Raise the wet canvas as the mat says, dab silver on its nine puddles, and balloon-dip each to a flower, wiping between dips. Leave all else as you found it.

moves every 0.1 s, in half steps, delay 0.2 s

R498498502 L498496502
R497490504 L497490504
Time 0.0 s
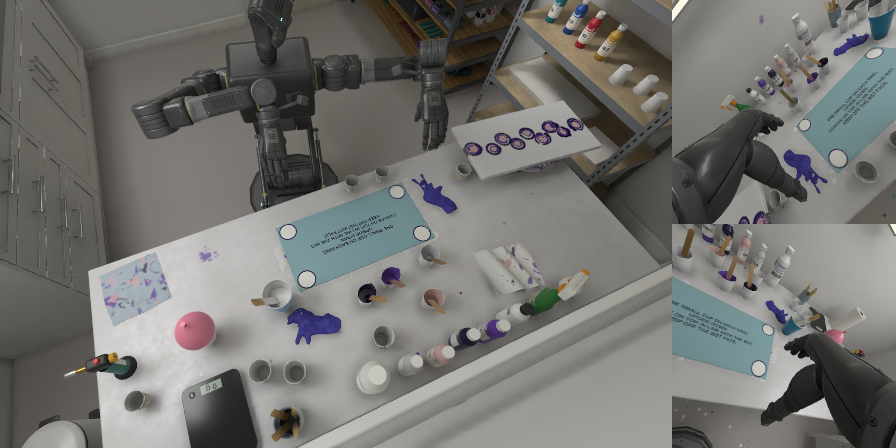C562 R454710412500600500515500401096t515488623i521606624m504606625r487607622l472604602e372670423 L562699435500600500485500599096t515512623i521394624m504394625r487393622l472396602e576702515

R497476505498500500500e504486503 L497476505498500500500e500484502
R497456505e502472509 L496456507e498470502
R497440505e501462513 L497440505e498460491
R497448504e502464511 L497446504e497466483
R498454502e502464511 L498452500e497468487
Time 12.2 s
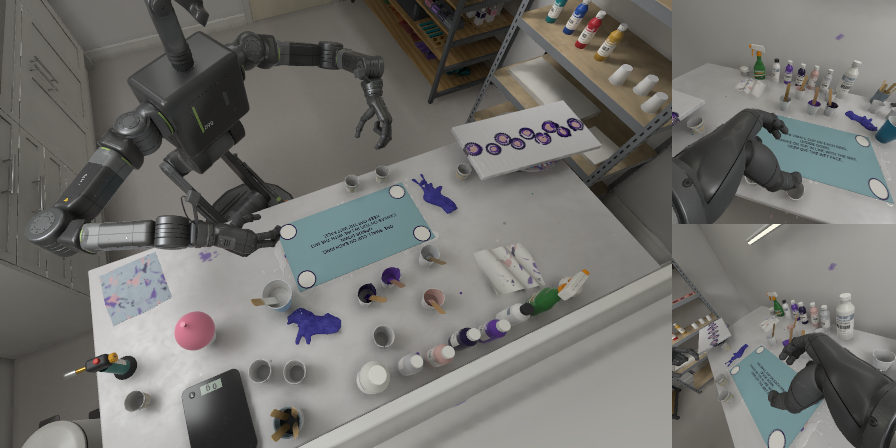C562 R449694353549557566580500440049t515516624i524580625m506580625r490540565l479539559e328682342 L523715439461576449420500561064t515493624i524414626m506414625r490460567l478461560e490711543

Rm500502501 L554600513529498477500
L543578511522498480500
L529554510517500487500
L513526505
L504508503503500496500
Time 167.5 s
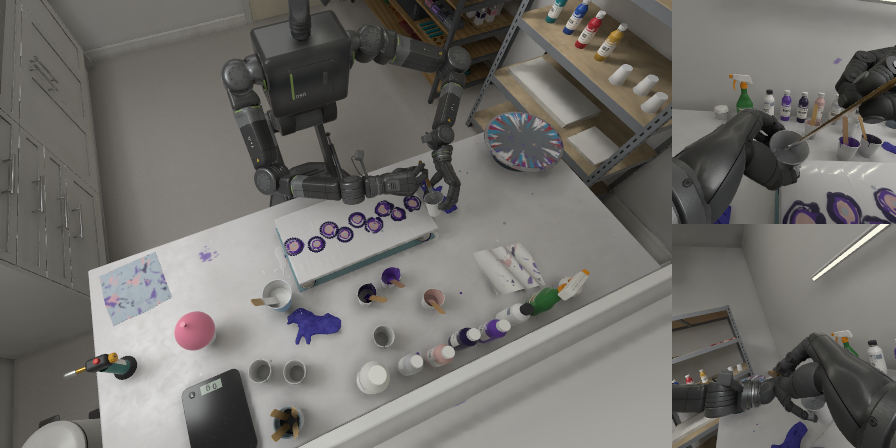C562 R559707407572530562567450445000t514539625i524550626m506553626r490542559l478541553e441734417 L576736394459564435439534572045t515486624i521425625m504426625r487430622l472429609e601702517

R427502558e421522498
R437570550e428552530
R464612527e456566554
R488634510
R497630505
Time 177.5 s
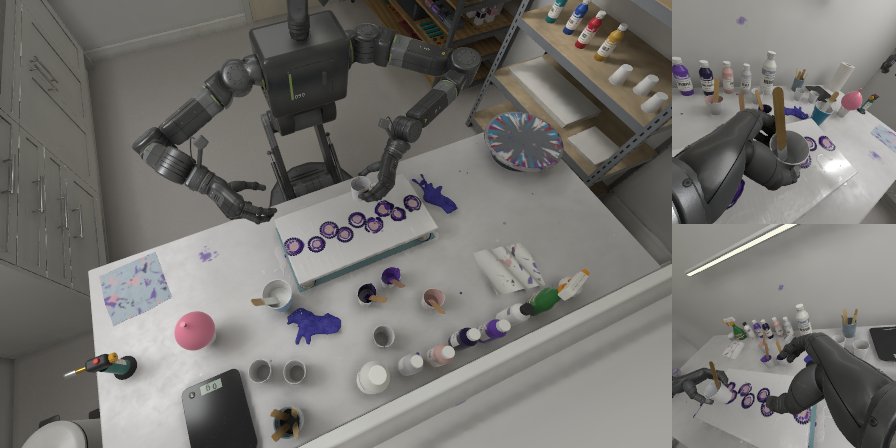C562 R450684365576557531538500407064t515507625i524586626m507586625r490540566l479539559e359699422 L514718396424563483479500598045t515486624i521425625m504426625r487430622l472429609e597683487

R502498502498500500500
hold
hold
hold
hold
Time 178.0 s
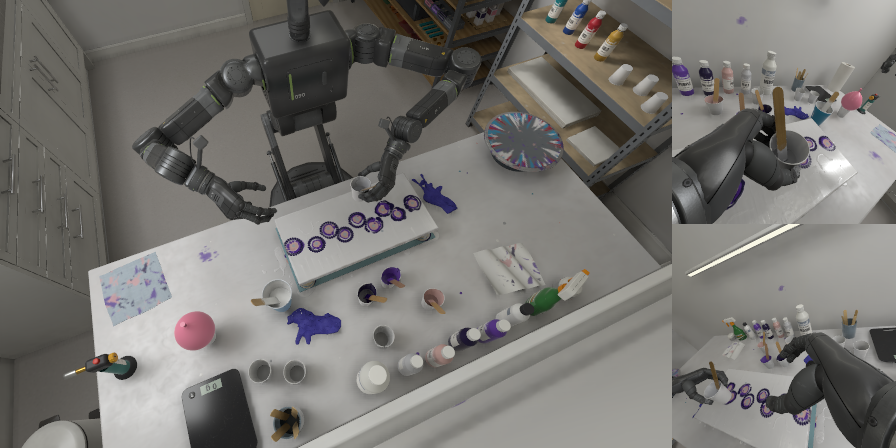C562 R450684365576557531538500407064t515507625i524586626m507586625r490540566l479539559e358699422 L514718396424563483479500598045t515486624i521425625m504426625r487430622l472429609e597683487

L502498502
R503498505 L504498503
R505498505
L503498505
hold
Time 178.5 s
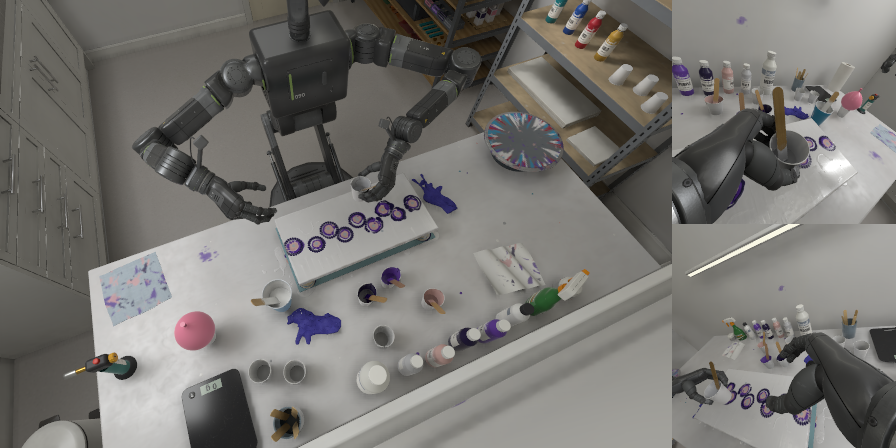C562 R450684365576557531538500407064t515507625i524586626m507586625r490540566l479539559e358699422 L514718396424563483479500598045t515486624i521425625m504426625r487430622l472429609e597683487

hold
hold
hold
hold
hold
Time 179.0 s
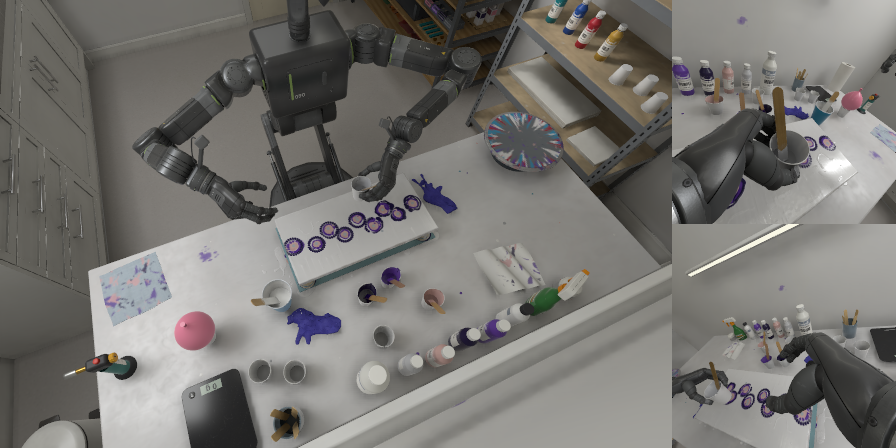C562 R450684365576557531538500407064t515507625i524586626m507586625r490540566l479539559e359699422 L514718396424563483479500598045t515486624i521425625m504426625r487430622l472429609e598683488

hold
hold
B502502495
B507508482
R502498502 B514517463
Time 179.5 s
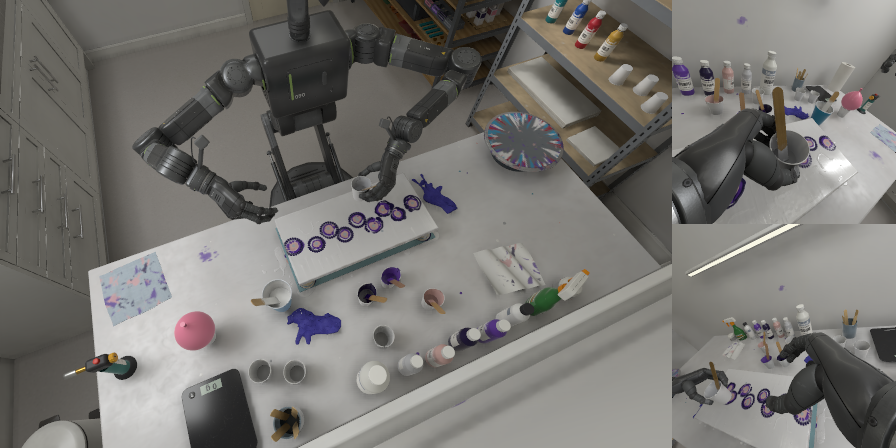C562 R450684365576557531538500407064t515507625i524586626m507586625r490540566l479539559e359699422 L514718396424563483479500598045t515486624i521425625m504426625r487430622l472429609e597683488

B520524447
B524527439
L507500497 B523527440
B520523448
B513516464
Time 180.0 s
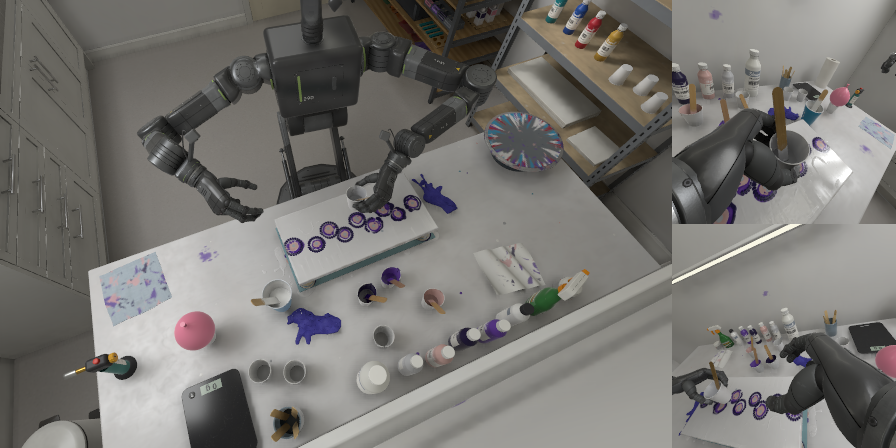C562 R441684365580558516520500402064t515507625i524586626m507586625r490540566l479539559e360699437 L509718384422562497496500600045t515486624i521425625m504426625r487430622l472429609e607683459

B506507483
hold
hold
hold
hold
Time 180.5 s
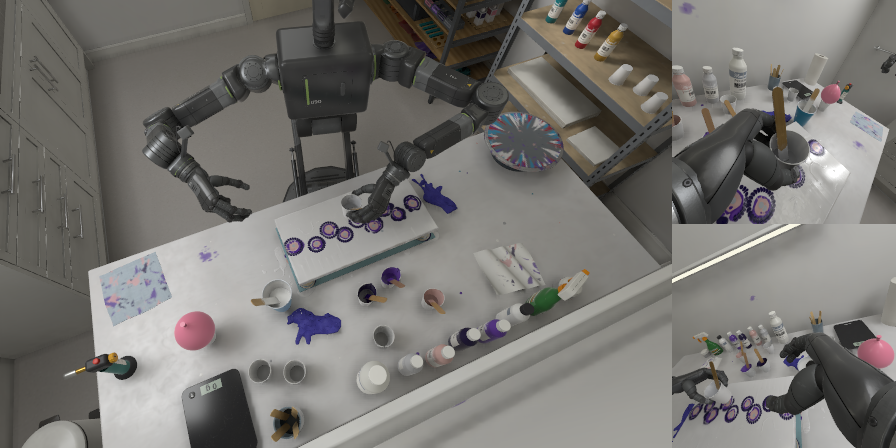C562 R436684366581557511514500401064t515507625i524586626m507586625r490540566l479539559e361699443 L506718380422563502503500600045t515486624i521425625m504426625r487430622l472429609e609683448

hold
hold
hold
hold
hold
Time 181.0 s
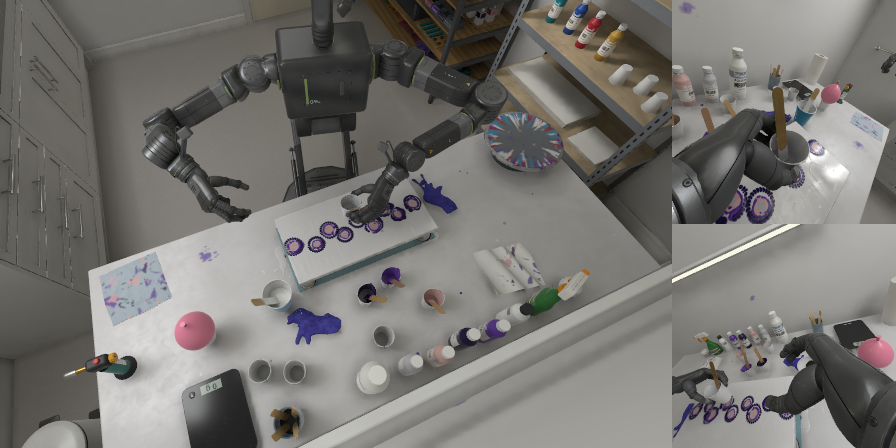C562 R436685365581557511514500401064t515507625i524586626m507586625r490540566l479539559e361699443 L506718379422563502503500600045t515486624i521425625m504426625r487430622l472429609e608683448

hold
hold
hold
hold
hold
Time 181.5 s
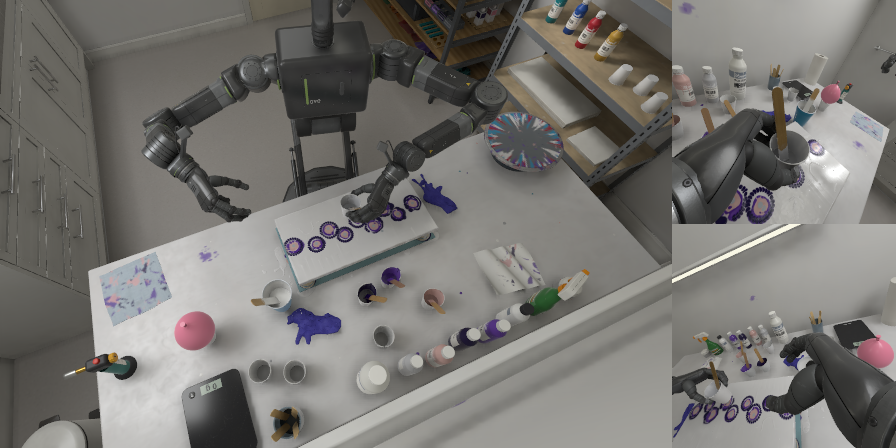C562 R436684365581557511514500401064t515507625i524586626m507586625r490540566l479539559e361699443 L506718380422563502503500600045t515486624i521425625m504426625r487430622l472429609e608683448

hold
L521506496500498500500
L543514488
L581526476500494500500
L605532466500494500500
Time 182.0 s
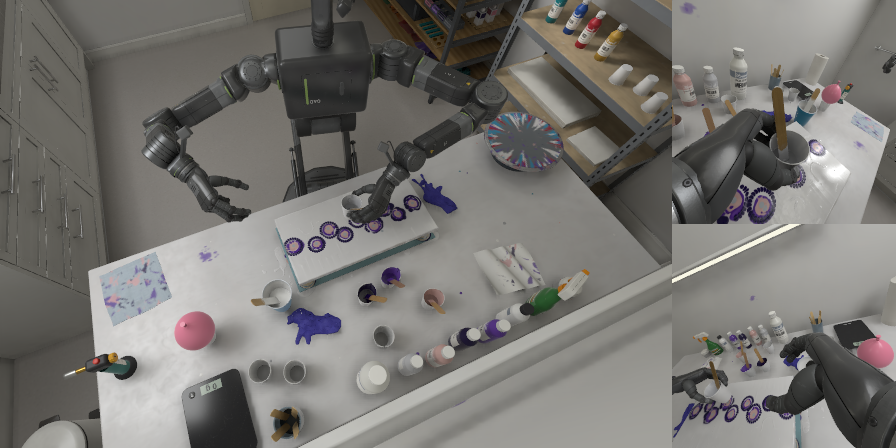C562 R436684365581557511514500401064t515507625i524586626m507586625r490540566l479539559e361699443 L509720378422563502502500600045t515486624i521425625m504426625r487430622l472429609e610683450

L627538461500492500500
L631538458500492500500
L633536458500490500500
L633534458498490500500
L631536460498492500500
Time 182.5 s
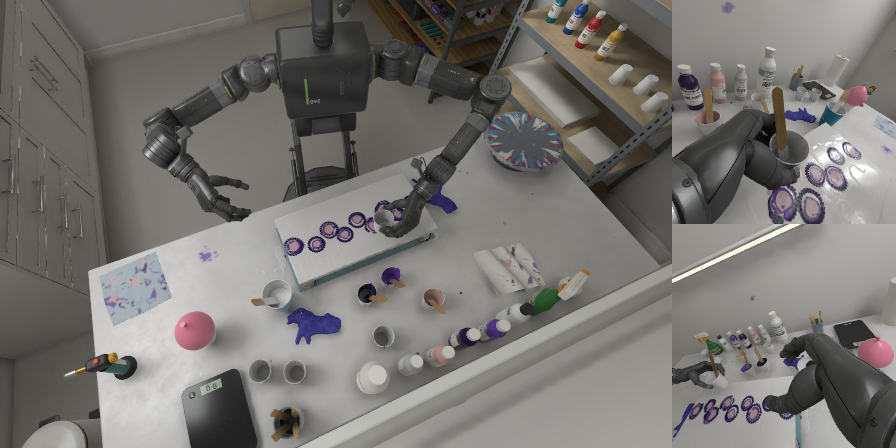C562 R436684365581557511514500401064t515507625i524586626m507586625r490540566l479539559e361699443 L534727370422563497496500600045t515486624i521425625m504426625r487430622l472429609e614684458

L627544461498492500500
L620554461500492500500e494542501
L607564465500492500500e487542491
L579570473e484540489
L548574485498496500500
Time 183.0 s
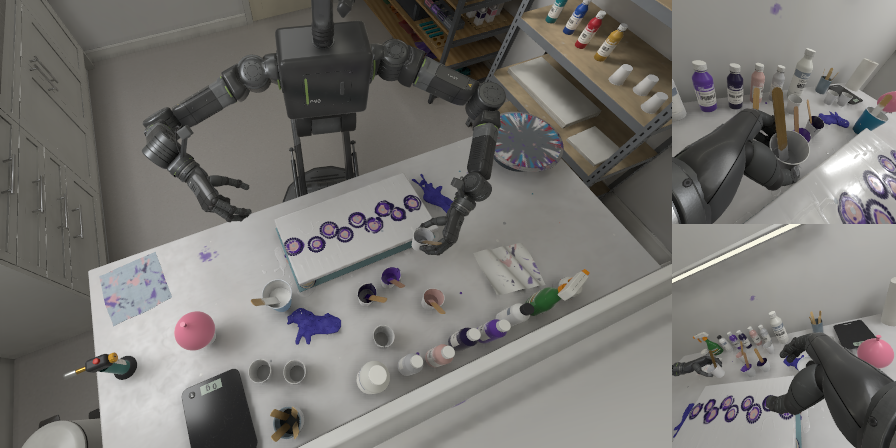C562 R436684365581557511514500401064t515507625i524586626m507586625r490540566l479539559e361699443 L564738360422562492489500599045t515486624i521425625m504426625r487430622l472429609e616696463

L524578495
L508574500
L500566502
L498552502
L500536502
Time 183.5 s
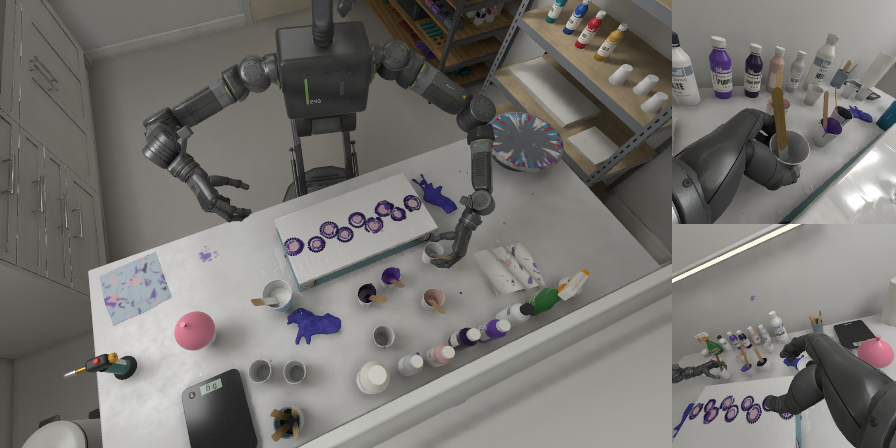C562 R436684365581557511514500401064t515507625i524586626m507586625r490540566l479539559e361699443 L573757356422562490487500599045t515486624i521425625m504426625r487430622l472429609e611706461

L500518502
L500506502
L500502502
hold
hold
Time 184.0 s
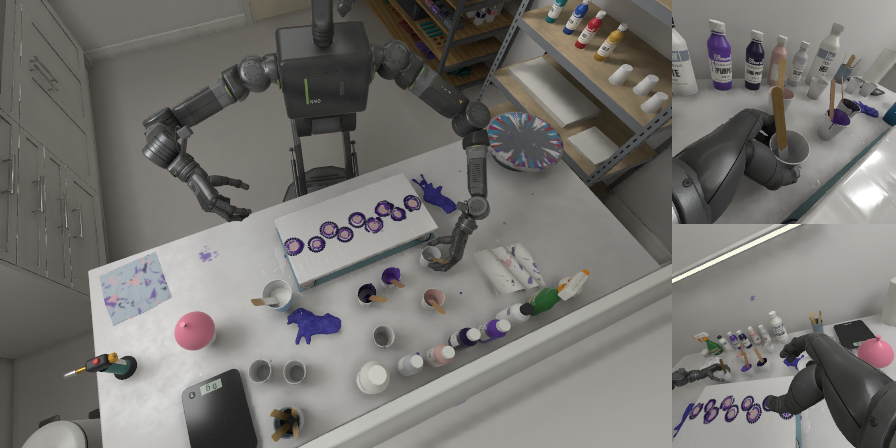C562 R436684366581557511514500401064t515507625i524586626m507586625r490540566l479539559e361699443 L573763356422562489487501599045t515486624i521425625m504426625r487430622l472429609e609711460

Lt500494500i500503500m500502500r500499500l500499500
Lt500501500i500496501m500494500r500493500l501494501
Lt500508501i500487501m500487501r500482500l500482500
Lt499511500i500485500m500485500r500484500l500480499
Lr500486499
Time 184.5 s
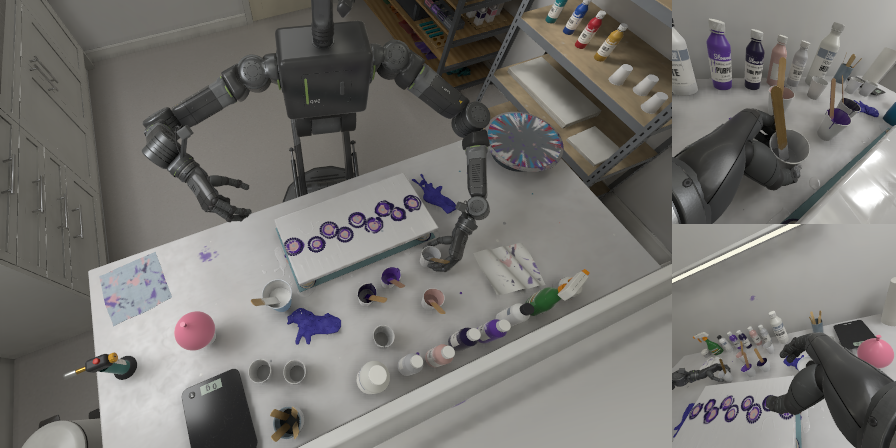C562 R436684365581557511514500401064t515507625i524586626m507586625r490540566l479539559e361699443 L573763356423562490487500599048t516486624i521423626m504423625r487426622l472425610e609711460

hold
Lt500502500
Lr500499500
L506492501
L514486503
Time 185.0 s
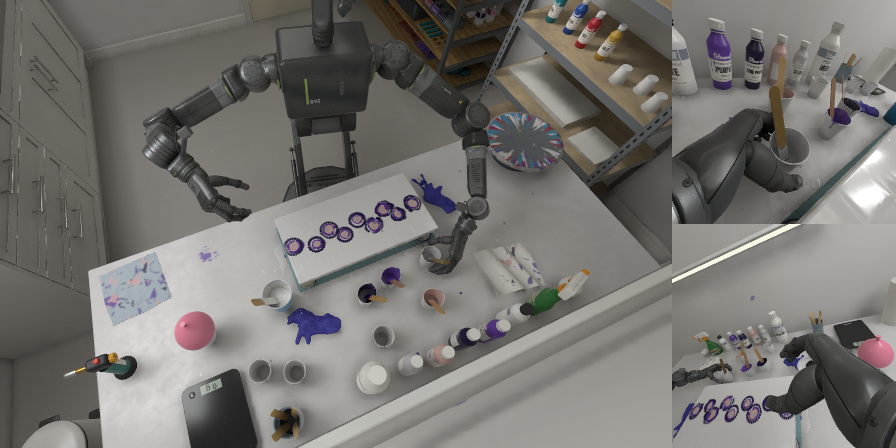C562 R436684365581557511514500401064t515507625i524586626m507586625r490540566l479539559e361699443 L573763356423562490487500599072t515497625i521410625m504410625r487409621l472409609e609711460

L529474506
L545462509
L553446511
L551430510e522458513
L532410511
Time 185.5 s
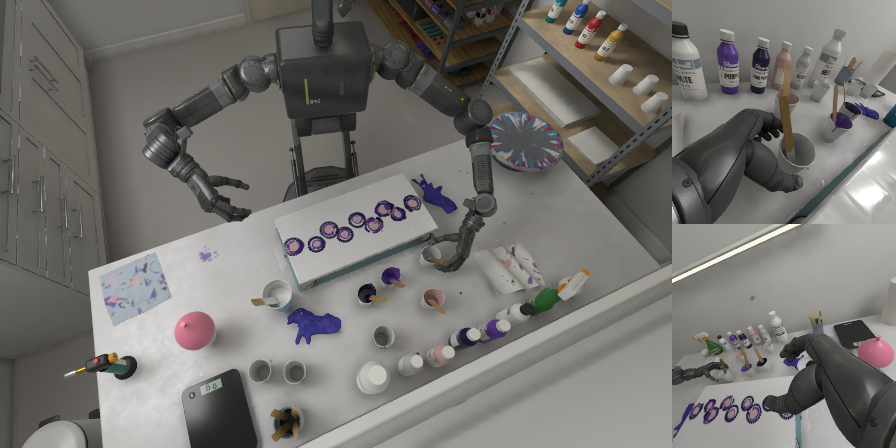C562 R436684365581557511514500401064t515507625i524586626m507586625r490540566l479539559e361699443 L579758357423562489487500599072t515497625i521410625m504410625r487409621l472409609e610710461

L514386511
L498368512500500502500
L491358513
L487356514e517442516
L487354514502500502500e513440515
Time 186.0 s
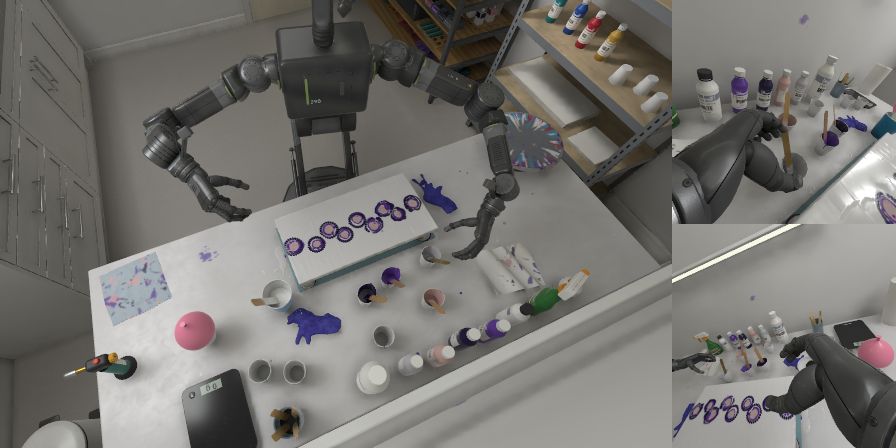C562 R436684365581557511514500401064t515507625i524586626m507586625r490540566l479539559e361699443 L584731360422562489486501599072t515497625i521410625m504410625r487409621l472409609e617695467

L485354511e508444510
L487354512500500502500e504452501
L485356511e500454498
L487354514500500502500e498454491
L487354514499500504500e495454487
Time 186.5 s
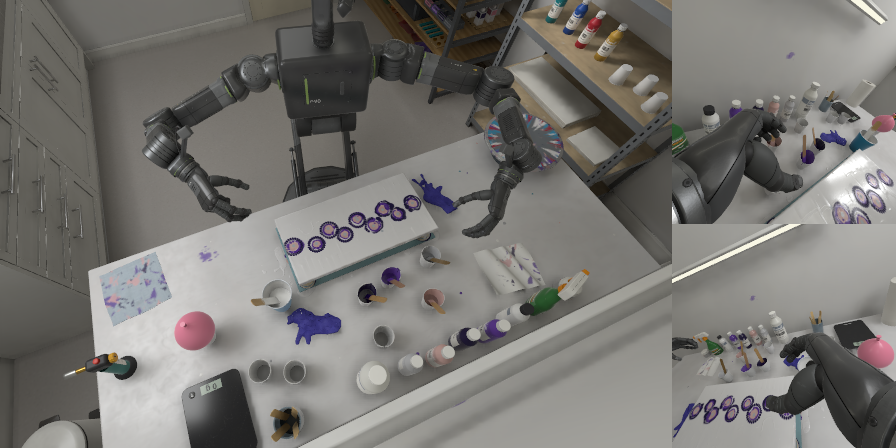C562 R436684365581557511514500401064t515507625i524586626m507586625r490540566l479539559e361699443 L581697362422561489486500599072t515497625i521410625m504410625r487409621l472409609e619683469

L487354512e491452484
L483358513
L478366518
L463392531500500502500
L443432549
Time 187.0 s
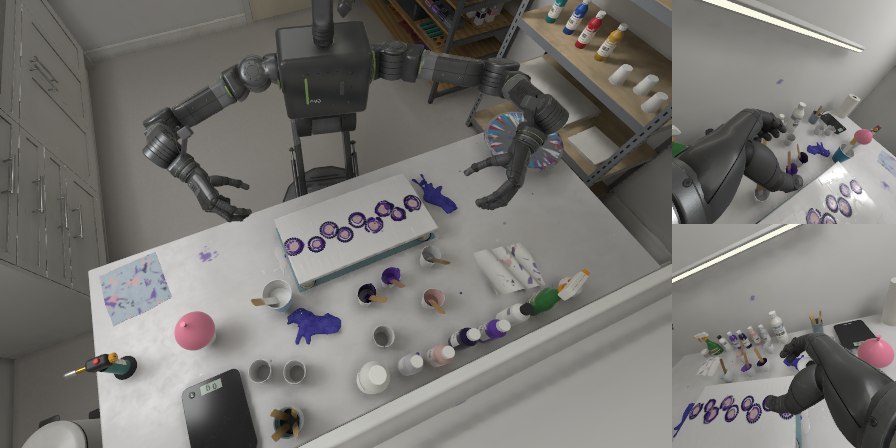C562 R436684365581557511514500401064t515507625i524586626m507586625r490540566l479539559e361699443 L578663365421560489486500599072t515497625i521410625m504410625r487409621l472409609e617671464

L431488559500500502500
L435540558
L448588546500500502500e523532556
L460620535e520538559
L468632528499500504500e517538557
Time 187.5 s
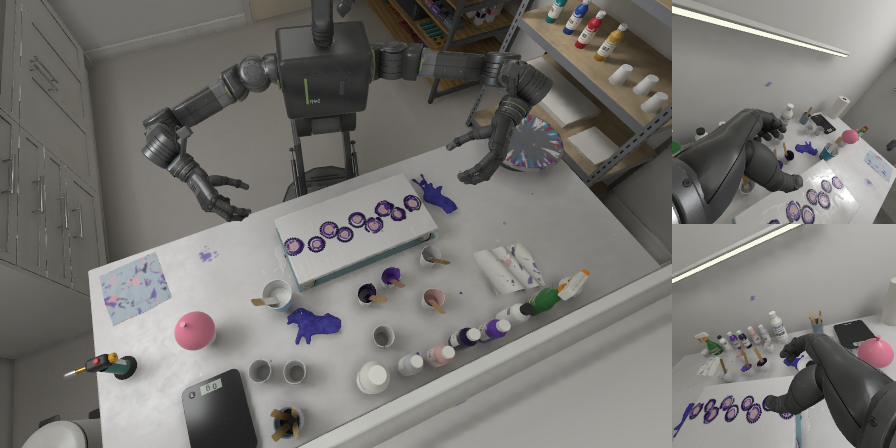C562 R436684366581557511514500401064t515507625i524586626m507586625r490540566l479539559e361699443 L565660376420559488486500599072t515497625i521410625m504410625r487409621l472409609e619670470

L472636525
L475616523
L480590518
L487554512
L495524505
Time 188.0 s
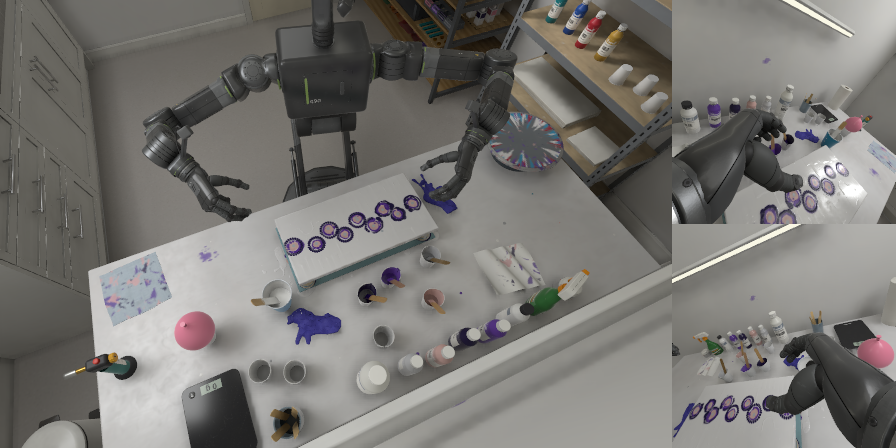C562 R436684366581557511514500401064t515507625i524586626m507586625r490540566l479539559e361699443 L557691382419557488486500599072t515497625i521410625m504410625r487409621l472409609e623680483

hold
hold
hold
hold
L500498500
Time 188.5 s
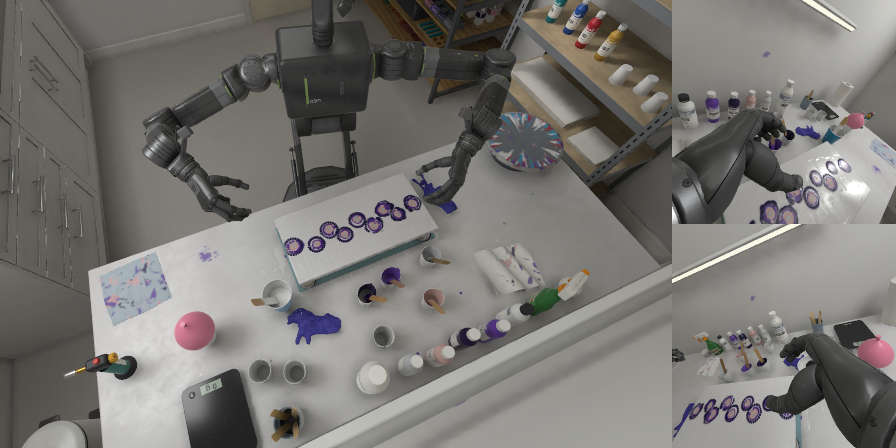C562 R436684366581557511514500401064t515507625i524586626m507586625r490540566l479539559e361699443 L556694383419558488486500599072t515497625i521410625m504410625r487409621l472409609e623681484

hold
L498498500
hold
hold
hold
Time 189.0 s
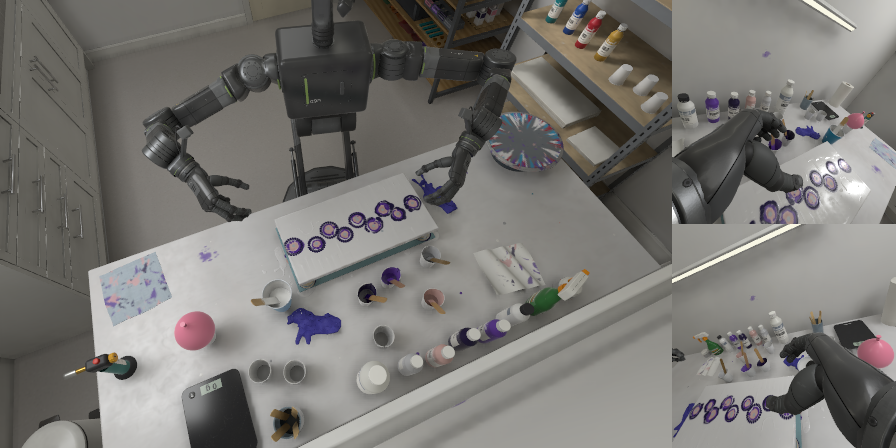C562 R436684366581557511514500401064t515507625i524586626m507586625r490540566l479539559e361699443 L556694382419558488486500599072t515497625i521410625m504410625r487409621l472409609e623681484

hold
B501496500
B502490500
B503481501
B504474502
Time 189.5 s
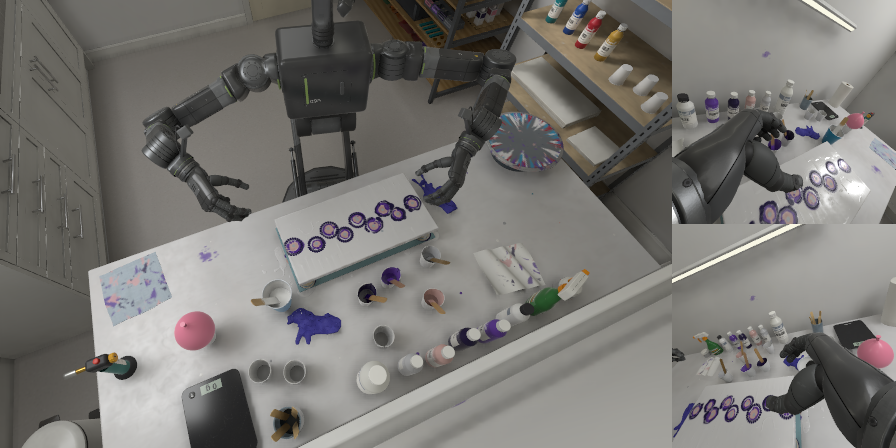C562 R436684366581558511514500401064t515507625i524586626m507586625r490540566l479539559e360699443 L556694382419557488486500599072t515497625i521410625m504410625r487409621l472409609e622681483

B506466502
B507459501
B508453502
B509447503
B510442503
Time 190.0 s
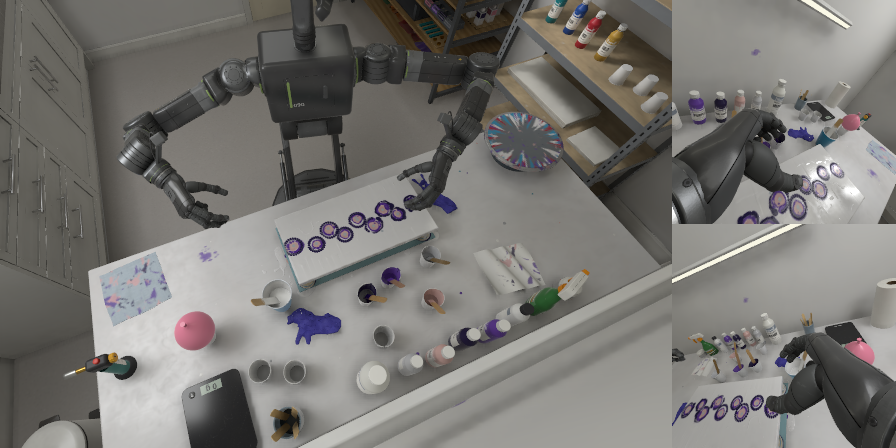C562 R420684360581558511514500401064t515507625i524586626m507586625r490540566l479539559e347699438 L540694378419557488485500599072t515497625i521410625m504410625r487409621l472409609e609681479

B510437502
L496498499 B511435502
B512431503
B512429504
B512428504
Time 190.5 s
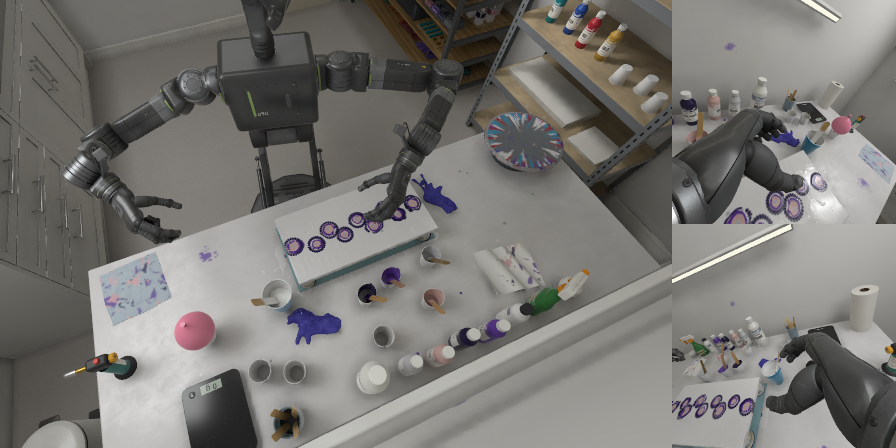C562 R391684350581558512515500401064t515507625i524586626m507586625r490540566l479539559e318699427 L511694368419558487484501599072t515497625i521410625m504410625r487409621l472409609e580681471

B512428503
B512428503
B512430503
B512432503
B511436503
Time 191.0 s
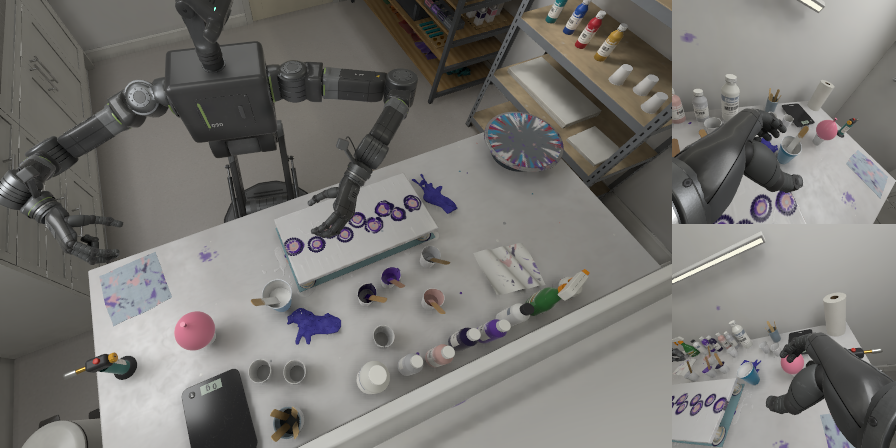C562 R354684336581557513517500401064t515507625i524586626m507586625r490540566l479539559e277699411 L474694356420558486483500598072t515497625i521410625m504410625r487409621l472409609e538681459

B510440503
B509444503
B509450502
B508455502
B506462501
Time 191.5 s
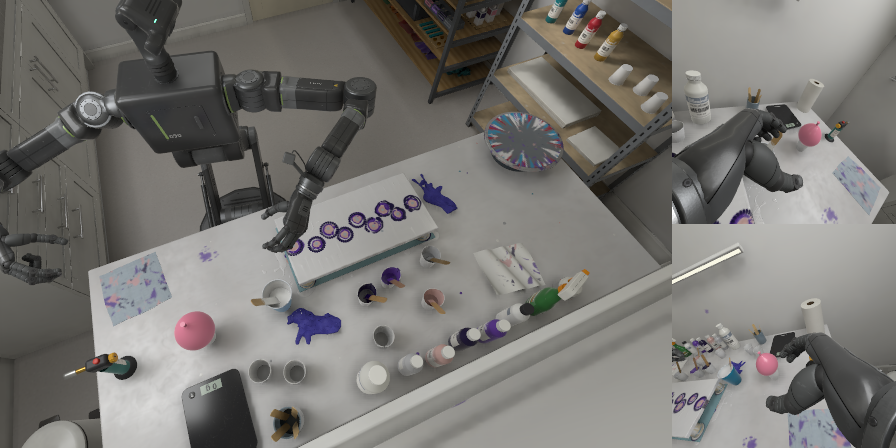C562 R328684326581557514518500402064t515507625i524586626m507586625r490540566l479539559e253699402 L448694347420558485482500598072t515497625i521410625m504410625r487409621l472409609e514681452

B505469501
B504476501
B503484501
hold
hold
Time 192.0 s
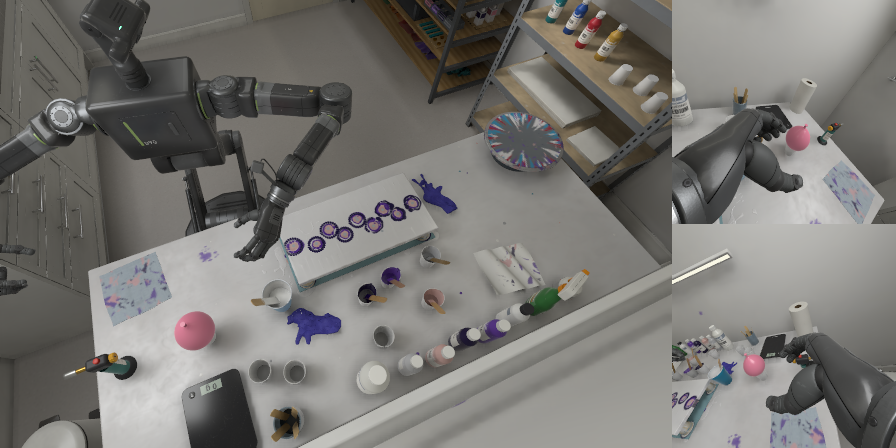C562 R313685320581557515518500402064t515507625i524586626m507586625r490540566l479539559e236699394 L432694342420558485481500598072t515497625i521410625m504410625r487409621l472409609e496681446

hold
hold
hold
hold
hold
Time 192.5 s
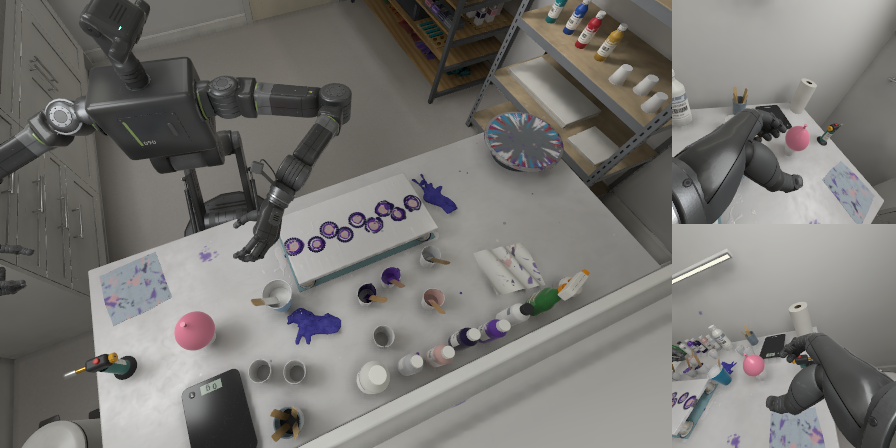C562 R313684320580558515518500402064t515507625i524586626m507586625r490540566l479539559e234699394 L432694342420557484481500598072t515497625i521410625m504410625r487409621l472409609e494681446

hold
hold
Li500499500
Lt500507499i500491498m500495499r500499500
Lt498520496i500477493m500484496r500490498l500494498
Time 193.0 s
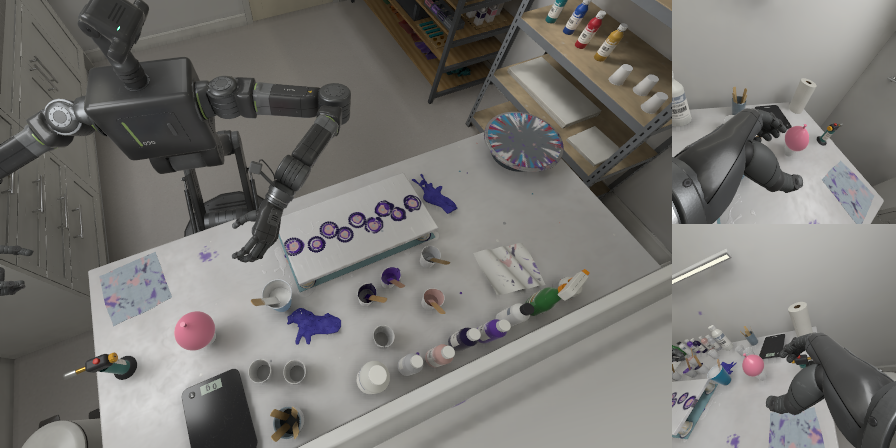C562 R312684320581557515518500402064t515507625i524586626m507586625r490540566l479539559e234699394 L432694342420558485481500598072t515497625i521410625m504410625r487409621l472409609e494681446

Lt501531489i499472489m500470490r500479494l499485493
Lt500531485i499474487m500469487r500467487l497473482
Lt501521485i500481488l498474480
Li500489492m500487492
Lm500494495r500491494
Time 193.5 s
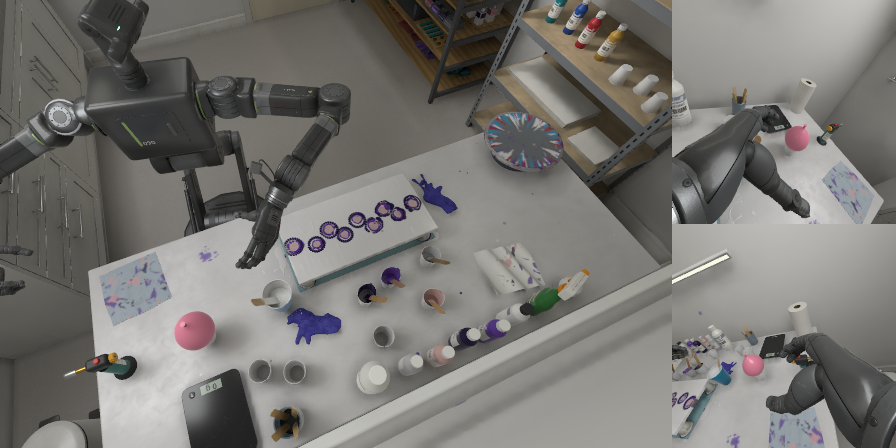C562 R312684320581557515518500402064t515507625i524586626m507586625r490540566l479539559e234699394 L432694342420558485481500598096t515532611i521376611m504376613r487378611l471386595e494681446

Ll499496495
Rt501501500i500501499 Ll499496495
Rt522507500i501513498m499507501r500500502
Rt547535491i502530492m499526500r499502523l501498508
Rt554559474i502543483m499549490r495535552l495513535
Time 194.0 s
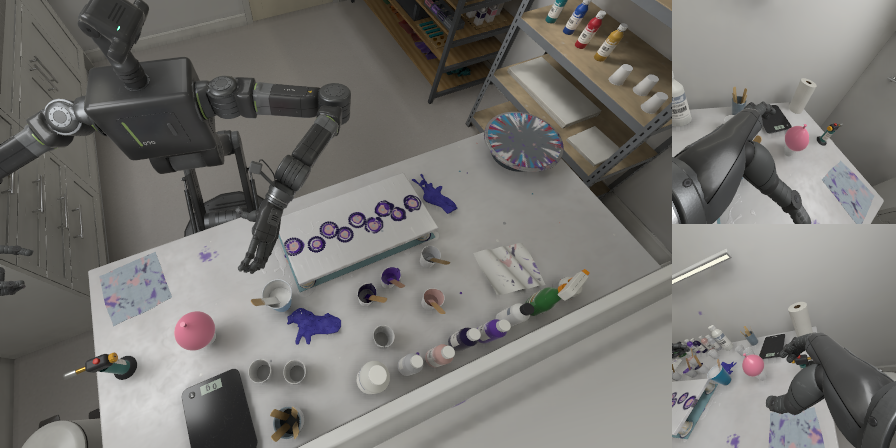C562 R312684320581557515518500402064t516508625i524587625m507587625r490540566l479539559e234699394 L432694342420558485481500598096t515536606i521370607m504370608r487369605l470377586e494681446

Rt532575458i502539478m498554480r493588541l484553543
Rt494569455m498540477r493598511l478577521
Rt482543471i500511490l483567495
Rt485519487i500508492m500507492r500524485l495537482
Rt494506495r500509491l501513489
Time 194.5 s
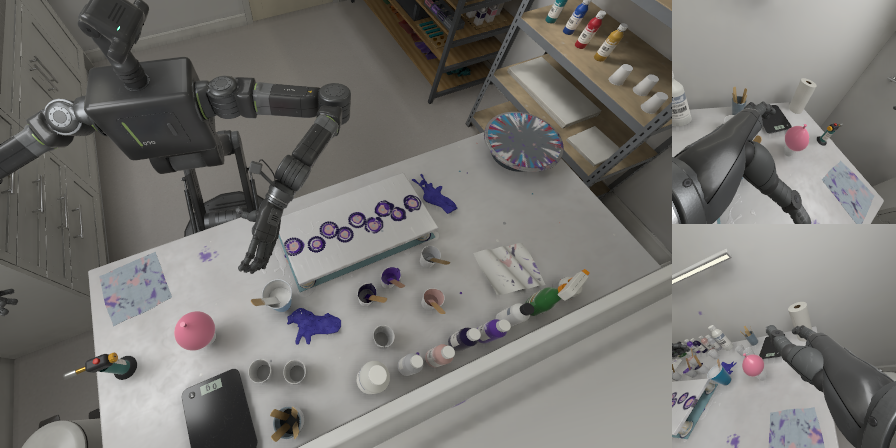C562 R312684320581557515518500402035t567593581i526637603m504649607r483628612l461599602e234699394 L432694342420558485481500598096t515536606i521370607m504370608r487369605l469375584e494681446

R497504504498498502500t498502498m500501499r500506494l502506494 L498500500500500498500t500497504i500504504m500504504r500505504l501504505
R492520511494492507500t498501500 L490502490499504494500t500491508i500510508m500509508r500510508l502509509
R483542521489484512500 L478508477499506485500t500489509i500512510m500512510r500513510l502511511
R471572533483474521500 L462516457499512475500t500490507i500512509m500512509r500511508l501509508
R462596543476466528500 L449524442499516467500t500492505i500506504m500505504r500505504l501502502
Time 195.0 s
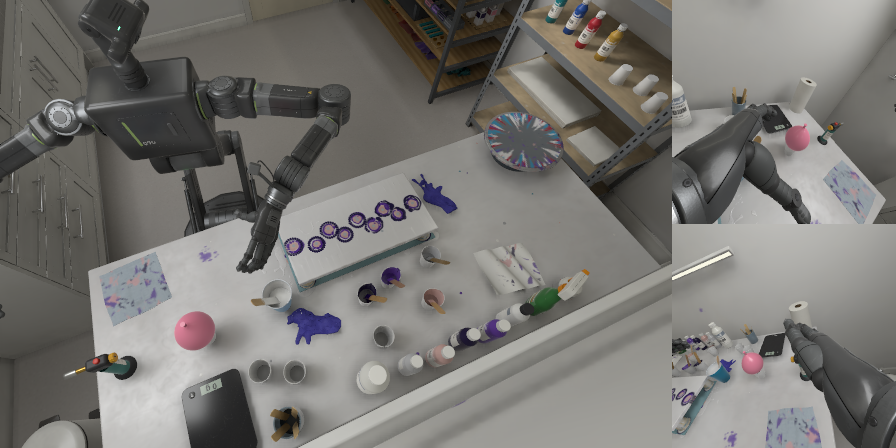C562 R312687321578560516521498402029t556604573i526644597m504653602r482645598l460623585e234699395 L431695340421560485483501598096t515531612i521377613m504376614r487376610l471381591e494681445

R457612550473460533500 L437528430496520458500i500504503m500504503r500503502l500502502
R456618554470458535500 L432532425497520454500t500501500i500503501m500501500
R456616554472458537500 L432532423498522453500t500509494i500501500l500500501e447474383
R458614555472458535500e475456550 L434532425497522454500t500503498i500501500m500501500l500501501
R463606552473460533500e477418540 L439528430496520458500t500496502m500499500
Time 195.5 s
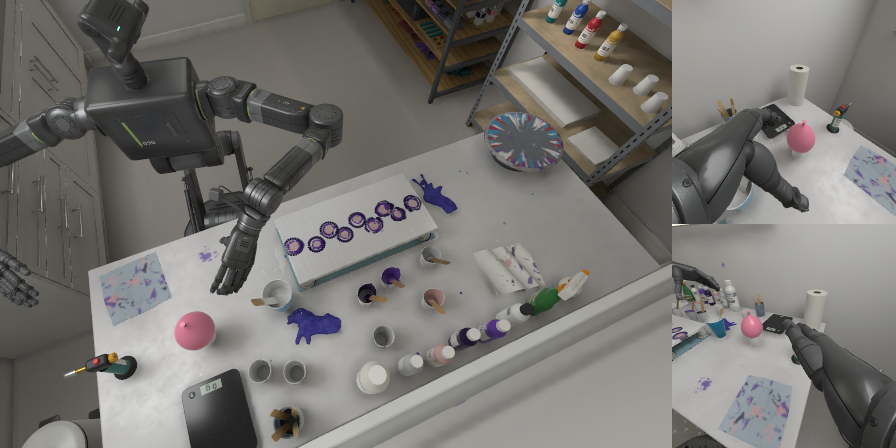C562 R302712332556580521550488414029t556604574i526644597m504653602r483645598l460623585e228698407 L418703326441581495498505600096t515522618i521387620m504385620r487384617l472387596e488679423

R465600550476462530500e485370523 L442528437496516460500t500492504i500502501m500501501
R465602552475462532500e496374509 L442528437496518460500t500491503i500503501m500502500
R460610555473462533500e504416503 L436534432496520458500t500502499i500499500m500501501
R460616557470460535500e504460503 L435534429497520456500t500501499
R458616557473460533500 L438532434496518458500t500499501i500500501m500501501
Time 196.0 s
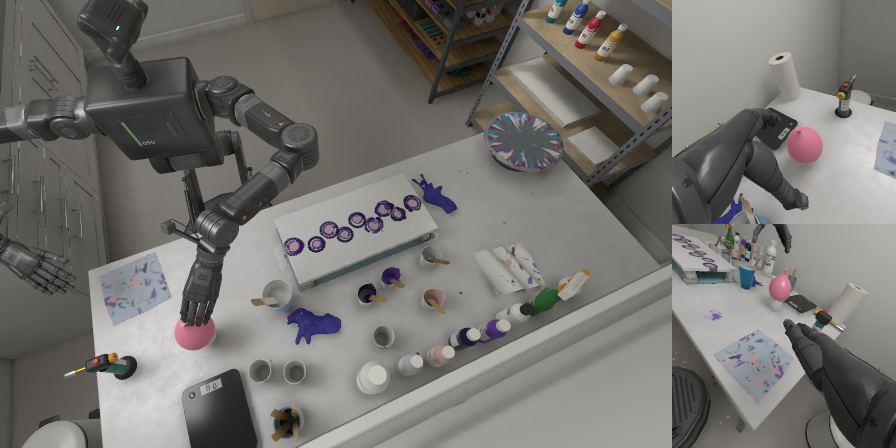C562 R291738343526595516577489438029t556604574i526644597m504653602r483645598l460623585e223677415 L405711309471596500517505598096t515518619i521389620m504386620r487385617l472388597e472673399

R465596550476464530500 L450522447495516466500t500499500i501500500m501500500
R474570538481474521500 L466516465497510477500
R487536522489484512500 L485508483499506487500i500499499m500499499
R496514511 L497502495499502496500t500501500
R503500505500498502500
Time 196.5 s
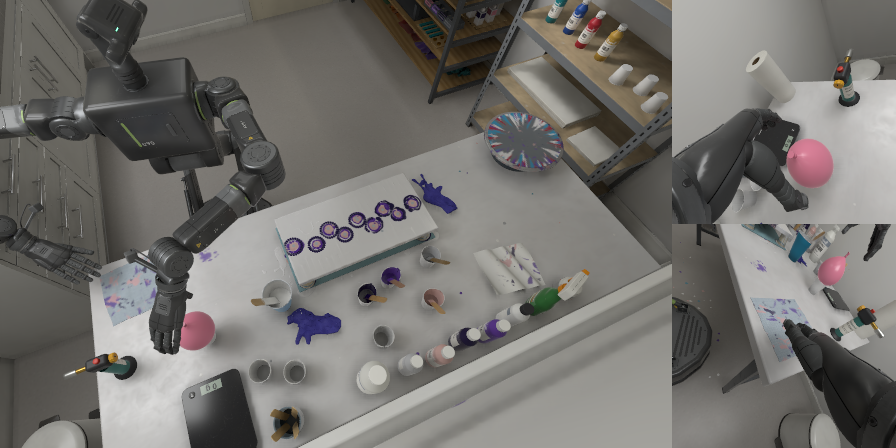C562 R281762354501600500593499463029t556604574i526644597m504653602r483645598l460623585e224672415 L393718295500600501530500595096t515519618i521387620m505386621r487385617l472388597e449671382

hold
hold
hold
hold
L504496503
